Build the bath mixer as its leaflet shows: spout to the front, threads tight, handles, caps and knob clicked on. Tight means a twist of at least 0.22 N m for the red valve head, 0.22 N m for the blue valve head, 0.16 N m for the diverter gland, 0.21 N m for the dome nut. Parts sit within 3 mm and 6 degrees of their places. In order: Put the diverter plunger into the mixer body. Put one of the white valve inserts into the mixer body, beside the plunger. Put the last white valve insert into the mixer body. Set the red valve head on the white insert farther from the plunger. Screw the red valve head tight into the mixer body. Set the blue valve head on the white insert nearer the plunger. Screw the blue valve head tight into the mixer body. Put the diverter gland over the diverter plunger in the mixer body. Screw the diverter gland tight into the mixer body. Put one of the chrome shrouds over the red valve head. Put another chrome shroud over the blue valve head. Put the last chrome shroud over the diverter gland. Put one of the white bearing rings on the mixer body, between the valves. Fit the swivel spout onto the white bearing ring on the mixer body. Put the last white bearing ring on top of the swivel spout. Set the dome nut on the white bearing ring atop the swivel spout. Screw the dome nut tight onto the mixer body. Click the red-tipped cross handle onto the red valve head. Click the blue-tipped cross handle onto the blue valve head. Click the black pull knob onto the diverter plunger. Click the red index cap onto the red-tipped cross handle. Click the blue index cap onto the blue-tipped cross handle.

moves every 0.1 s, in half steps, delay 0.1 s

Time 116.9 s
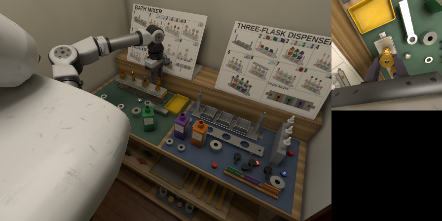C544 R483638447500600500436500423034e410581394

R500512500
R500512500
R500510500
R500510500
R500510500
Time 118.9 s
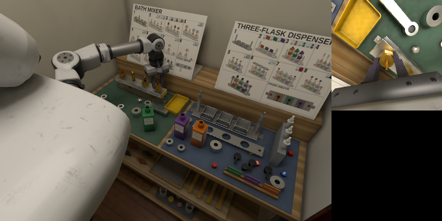C544 R483647447500600500405500468034e409588396

R499500498502620499500
R499500498500620500500
R499500498500620500500
R499500498502620499500
R499500498500620500500
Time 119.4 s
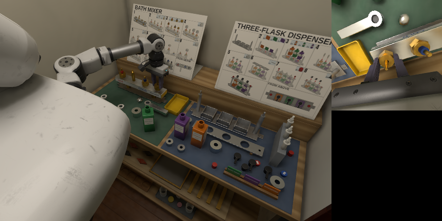C544 R483647447500600500436500577034e408593397

R499500498500620500500
R499500498500620500500
R499500498500620500500
R499500498500622500500
R500500500500622500500
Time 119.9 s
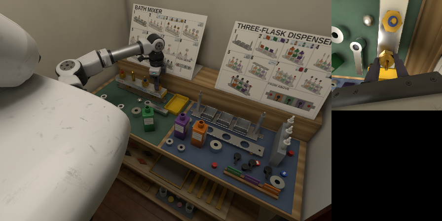C544 R483647447500600500529500596034e408596398

R500500500502620499500
R500500500502620499500
R500500500502620499500
R500500500502620499500
R500500500502620499500
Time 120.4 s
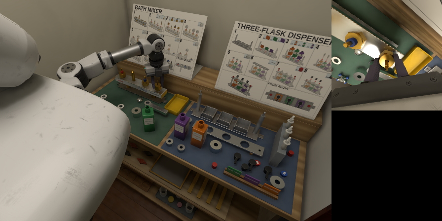C544 R483647447500600500599500517034e408599399

R500500500502620499500
R500500500502612499514
R500500500502572499500
R500500500500528500500
hold
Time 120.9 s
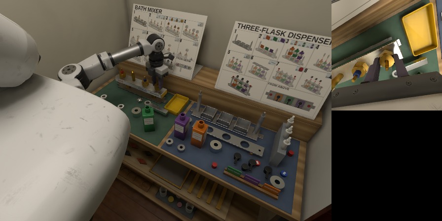C544 R483647447500600500570500428035e408601399

hold
hold
hold
hold
R500500500500452500500
R500502500500404500500
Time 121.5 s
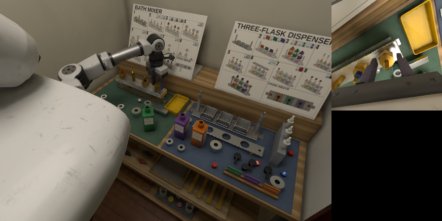C544 R483647447500600500578500437048e408601399

R500502500500382500500e496498498
R500502500500380500500
R500500500499380498500
R502500499499380498500
R500502500500380500500
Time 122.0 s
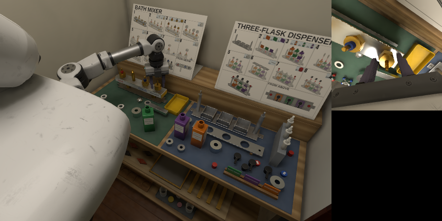C544 R483647447500600500592500540048e408599398

R500502500500382500500
R500502500500382500500
R500502500500380500500
R500502500500380500500
R500502500499380498500e496496498
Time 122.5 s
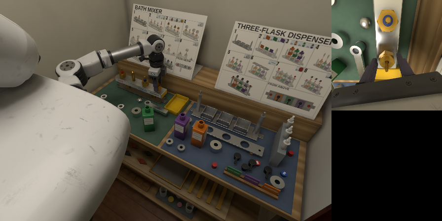C544 R483648447500600500508500600048e408596398

R500502500499380498500
R500502500500380500500
R500502500500382500500
R500502500500382500500
R498502501500380500500
